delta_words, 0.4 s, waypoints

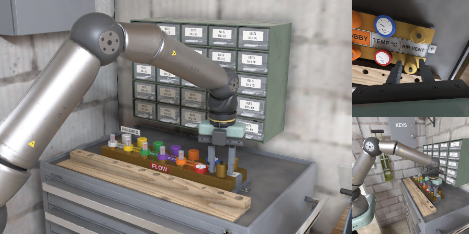R 116 440 1037, 1 100 0, 95 -1 -30, 37. Camera 493, 0 28 96, 100 0 0

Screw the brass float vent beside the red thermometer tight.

R right 0 ccw 50
